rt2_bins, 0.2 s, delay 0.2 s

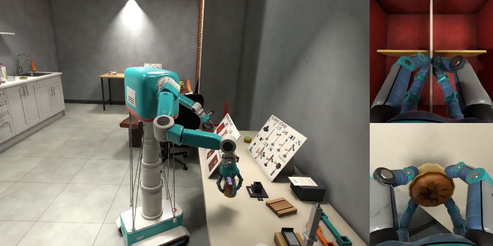R 85 -764 103, 8 -12 -99, -30 -95 9, 52, tips 0 -32 123, 33 0 123, 0 34 123, -33 0 123. L 552 38 57, 56 -31 -77, 13 -88 45, 0, tips 0 7 122, 7 0 122, 0 -7 123, -8 0 122. Base. Camera -520 -1413 700, 46 83 -32, 88 -48 3

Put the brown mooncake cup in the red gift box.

0 128 128 128 128 128 128 179 128 128 128 128 128 128 128 128 128 128 128 128 128 128 121 128 128 128 255 128 128 128 128 128 128 128 128 128 128 128 128 128 128 128
